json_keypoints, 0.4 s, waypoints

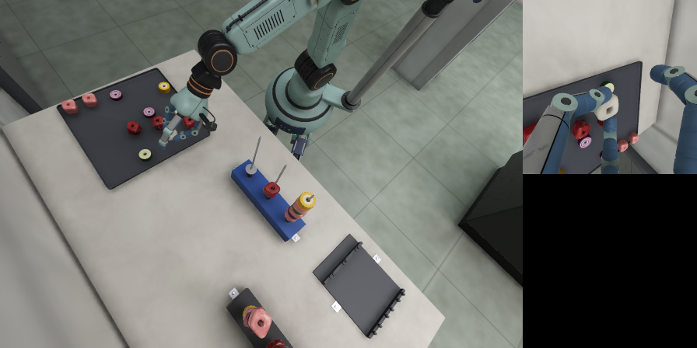R 470 -303 149, 51 -28 -81, 29 -84 47, 53, tips 0 -6 146, 50 29 147, -34 20 148. Base. Camera 773 -45 743, -44 0 -90, -32 93 16
{"arm": {"points": [407.8, -269.4, 246.0, 459.1, -272.4, 131.6, 480.0, -333.1, 165.7], "thumb": [0.0, -6.2, 145.8], "index": [50.0, 28.9, 146.8], "middle": [-33.7, 19.7, 148.3]}, "base": [0.0, 0.0, 0.000]}

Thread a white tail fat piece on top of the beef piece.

{"arm": {"points": [418.1, -182.6, 341.2, 469.8, -192.0, 227.7, 486.4, -251.5, 262.2], "thumb": [0.0, -7.3, 145.0], "index": [50.2, 29.1, 146.8], "middle": [-28.3, 15.3, 146.5]}, "base": [0.0, 0.2, 0.000]}
